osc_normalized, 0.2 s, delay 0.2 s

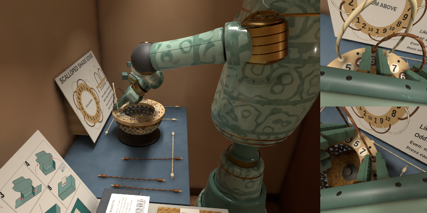R 551 -87 150, 38 60 -70, 84 -54 0, 12. L 552 10 153, 73 16 -67, 22 -97 1, 12. Base. Camera 92 882 651, 26 -85 -46, -95 -30 3

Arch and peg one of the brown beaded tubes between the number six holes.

[0.000, 0.000, 0.000, 0.000, 0.000, 0.000, 1.00, -0.009, -0.002, -0.008, 0.031, -0.080, 0.010, 1.00, 0.000, 0.000, 0.000]
